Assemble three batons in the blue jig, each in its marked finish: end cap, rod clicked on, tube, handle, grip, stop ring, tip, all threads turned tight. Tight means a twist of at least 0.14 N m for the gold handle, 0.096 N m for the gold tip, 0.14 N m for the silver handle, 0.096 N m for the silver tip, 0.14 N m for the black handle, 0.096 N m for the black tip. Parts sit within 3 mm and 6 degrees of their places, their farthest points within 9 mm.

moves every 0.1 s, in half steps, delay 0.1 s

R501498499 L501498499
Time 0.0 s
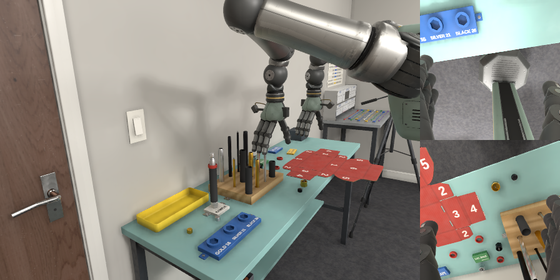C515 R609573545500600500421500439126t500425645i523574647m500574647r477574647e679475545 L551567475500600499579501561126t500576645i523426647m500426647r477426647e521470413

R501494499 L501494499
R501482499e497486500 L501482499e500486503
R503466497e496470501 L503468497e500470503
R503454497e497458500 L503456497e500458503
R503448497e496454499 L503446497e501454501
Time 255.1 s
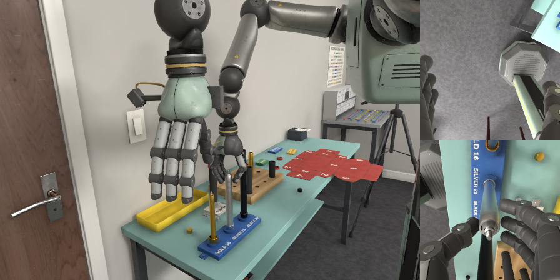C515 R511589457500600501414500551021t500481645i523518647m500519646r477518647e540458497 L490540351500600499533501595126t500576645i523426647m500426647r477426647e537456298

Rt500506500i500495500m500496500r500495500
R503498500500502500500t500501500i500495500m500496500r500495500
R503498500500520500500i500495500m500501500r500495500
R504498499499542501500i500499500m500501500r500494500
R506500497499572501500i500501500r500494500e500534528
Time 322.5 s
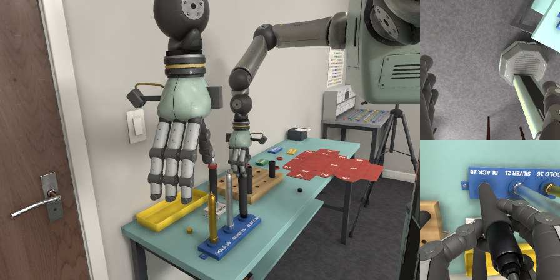C515 R523590475497599489446489416020t500487641i523516647m500525647r477488637e556474536 L490540351500600499533501595126t500576645i523426647m500426647r477426647e537456298

hold
hold
hold
hold
R501500501500500500500
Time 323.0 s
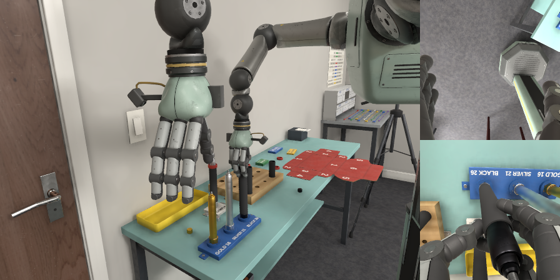C515 R523590475497599489446489416020t500487641i523516647m500525647r477488637e556474535 L490540351500600499533501595126t500576645i523426647m500426647r477426647e537456298

hold
Rt500528483i500472487m500471489
hold
R503498500500500500500
hold
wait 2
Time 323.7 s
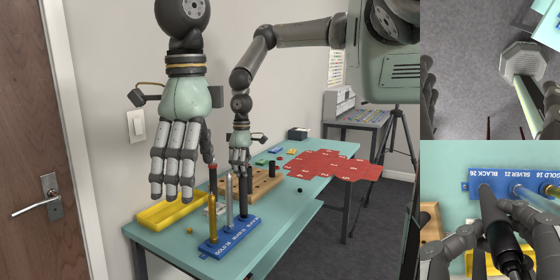C515 R523590475497599488446489416020t500487641i523516648m500525647r477488637e556474536 L490540351500600499533501595126t500576645i523426647m500426647r477426647e537456297

R506514506504500501500t500524486i500476489m500474491
R510528510506502500500t500511495i500489496m500489497
R511528508506500497500t500499500i500500501m500500501
Rm500501500r500501500
R503520506t500499501i500499500
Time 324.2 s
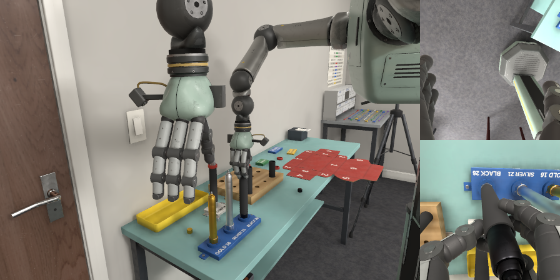C515 R524593475498600491446491416024t500486640i523519648m500528648r477488637e556476534 L491540351500600499533501595126t500576645i523426647m500426647r477426647e537456298

Rt500499500i500499499m500499499r500502500
Rt500498501i500501499m500501500r500503501
Rt500492502i500506499m500504500r500511504
Rt500484503i500512498m500508499r500523507
R503498500t500482503i500513498m500509499r500528507
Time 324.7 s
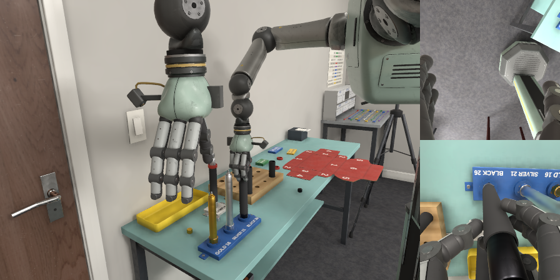C515 R524594476498600491446492416035t500479643i523524647m500531647r477499640e555477534 L490540351500600499533501595126t500576645i523426647m500426647r477426647e537457297

R501486501t500488502i500508499m500505499r500528505
R501470501t500495501i500502500m500501500r500521503
R501442501499498501500m500498500r500513502
R503416503m500497500e513442507
R506400508500496500500m500497500
